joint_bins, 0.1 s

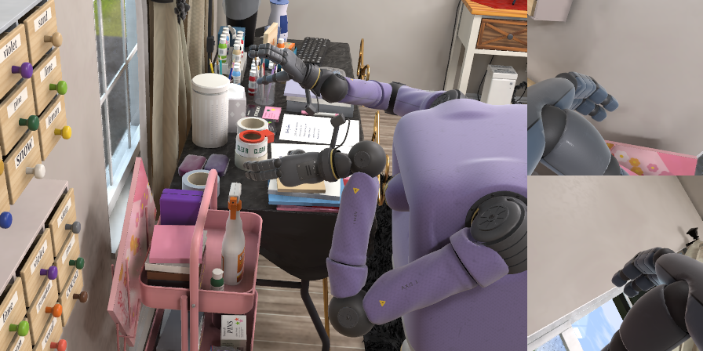R joints 46 69 -27 132 -20 -40 60, 554 -313 1216, 98 -13 -14, 18 41 89, 83, tips 17 -11 104, 26 92 107, 7 92 107. L joints 56 4 -30 135 5 -109 106, 500 59 1157, 54 -75 -39, -79 -61 8, 83, tips 17 11 104, 26 -92 107, 7 -92 107. Torso joints 295. Camera 479 1273 1817, 3 -87 -50, -100 -6 5

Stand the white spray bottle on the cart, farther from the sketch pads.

135 118 120 126 144 112 135 255 128 128 128 128 128 128 128 128 128 127 128 128 128 128 128 128 255 128 128 128 128 128 128 128 128 128 129
